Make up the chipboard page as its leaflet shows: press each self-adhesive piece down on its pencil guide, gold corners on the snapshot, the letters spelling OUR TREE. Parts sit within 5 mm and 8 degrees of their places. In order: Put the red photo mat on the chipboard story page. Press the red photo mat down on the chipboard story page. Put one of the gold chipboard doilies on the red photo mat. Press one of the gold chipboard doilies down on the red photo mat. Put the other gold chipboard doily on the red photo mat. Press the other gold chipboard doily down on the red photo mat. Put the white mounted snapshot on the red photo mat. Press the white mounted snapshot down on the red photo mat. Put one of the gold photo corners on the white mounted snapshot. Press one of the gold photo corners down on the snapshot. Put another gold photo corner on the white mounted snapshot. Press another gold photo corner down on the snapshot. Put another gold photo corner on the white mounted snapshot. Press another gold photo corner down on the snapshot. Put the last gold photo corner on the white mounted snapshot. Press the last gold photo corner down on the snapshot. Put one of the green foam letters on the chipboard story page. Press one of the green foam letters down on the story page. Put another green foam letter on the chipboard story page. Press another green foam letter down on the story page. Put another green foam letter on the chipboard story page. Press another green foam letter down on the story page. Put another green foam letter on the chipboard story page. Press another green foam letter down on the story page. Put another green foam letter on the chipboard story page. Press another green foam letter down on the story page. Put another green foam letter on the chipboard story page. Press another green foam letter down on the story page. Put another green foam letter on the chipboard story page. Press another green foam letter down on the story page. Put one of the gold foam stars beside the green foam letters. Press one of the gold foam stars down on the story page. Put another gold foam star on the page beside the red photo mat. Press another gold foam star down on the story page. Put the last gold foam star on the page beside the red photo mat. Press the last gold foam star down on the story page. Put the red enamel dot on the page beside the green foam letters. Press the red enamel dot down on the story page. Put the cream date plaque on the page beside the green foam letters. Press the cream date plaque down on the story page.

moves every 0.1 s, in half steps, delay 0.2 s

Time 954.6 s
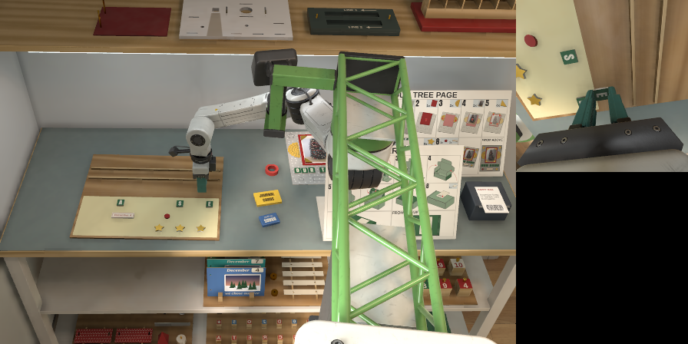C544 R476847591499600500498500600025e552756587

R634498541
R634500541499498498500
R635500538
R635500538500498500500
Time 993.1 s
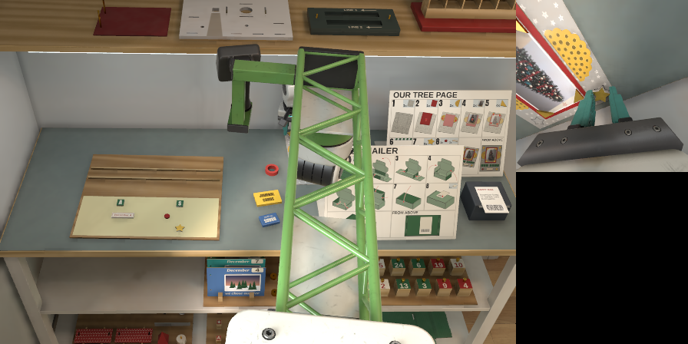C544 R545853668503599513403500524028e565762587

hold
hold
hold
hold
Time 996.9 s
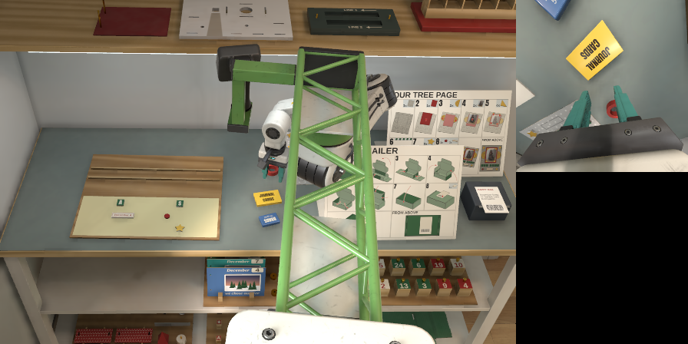C544 R523847596501600505405500530043e590744583

R401500405e416542527
R395500411497500500500
R390498420
R385498427
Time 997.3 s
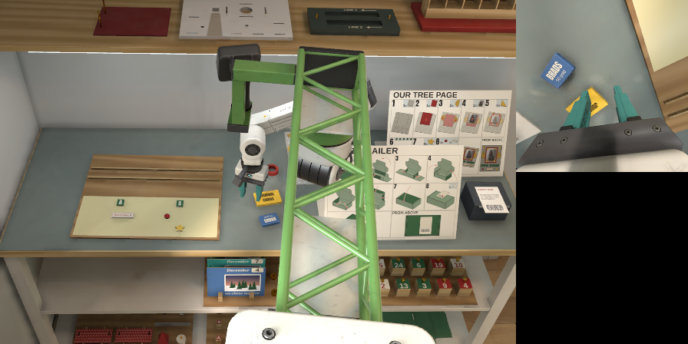C544 R503847576500600501405500531043e572752589

R382498435
R379500441
R377500447
R377500455e380528479
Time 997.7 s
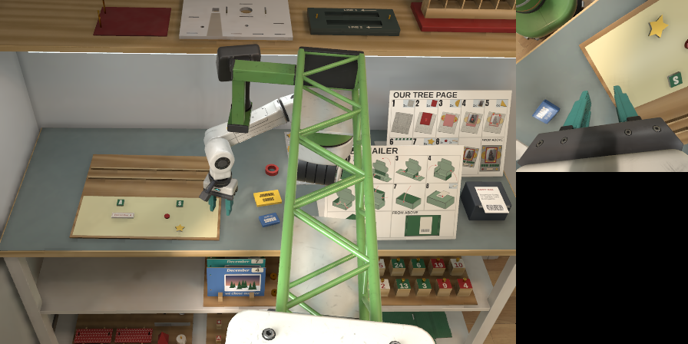C544 R479846561501600500405501531043e546759591

R401504466
R431508477
R464508489
hold
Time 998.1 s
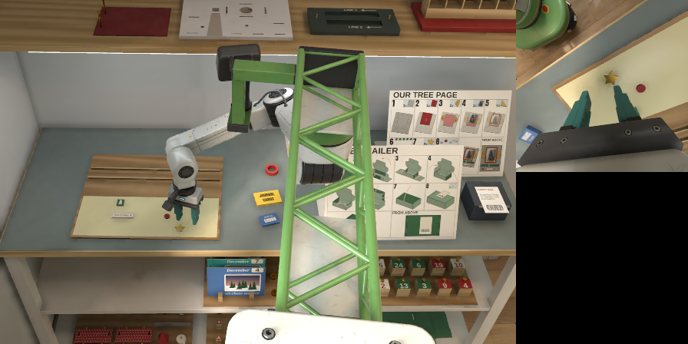C544 R456847553501600500405501531043e524763587

hold
hold
R500500500
hold
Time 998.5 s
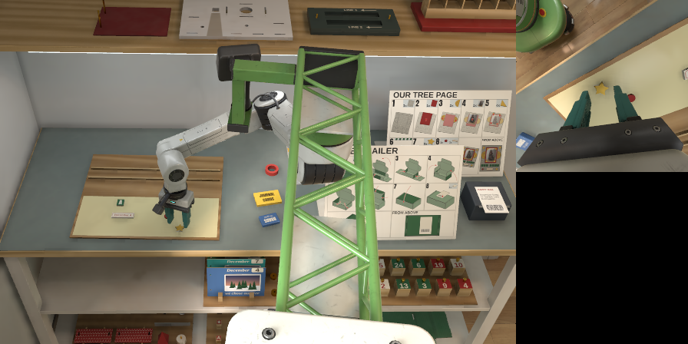C544 R453848552500600500405500531043e523764586

hold
R501500502
hold
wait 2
R500514497
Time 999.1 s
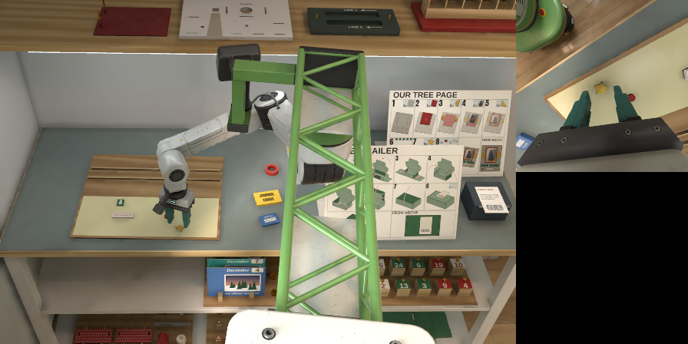C544 R453848552500600500405500531043e523764586

R500530497
R500532497
R500524500
R500512500
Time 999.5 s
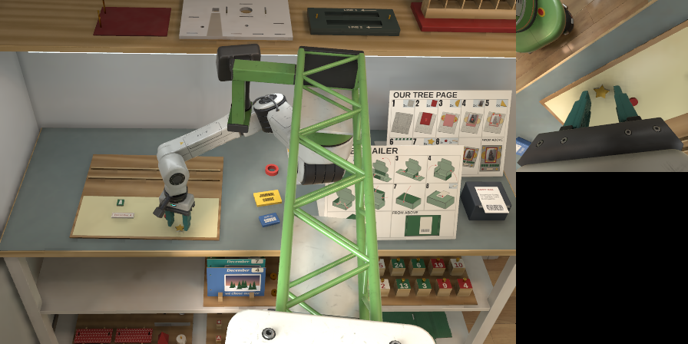C544 R453853552500600500405500531043e523766585

R500504500
R500500500
R500500500500500500479
hold
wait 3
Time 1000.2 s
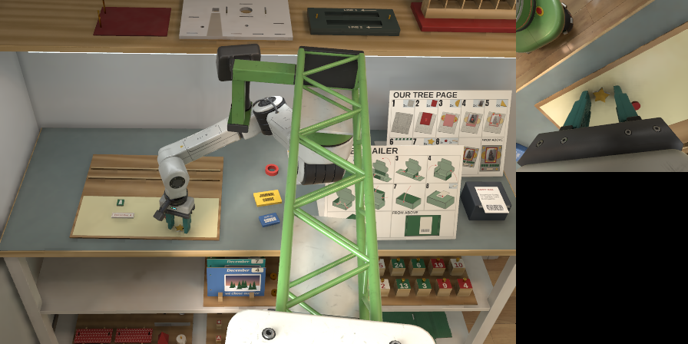C544 R453855552500600500405500531043e523767585

hold
hold
hold
hold
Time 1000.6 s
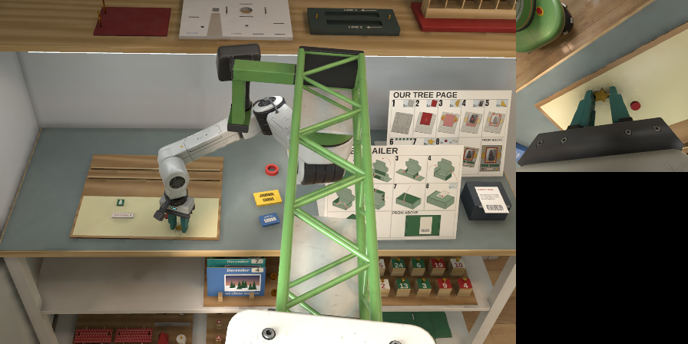C544 R453855552500600500405500531028e523767585

hold
R500480500
R505462506
R533460532
R564472563
R587484586
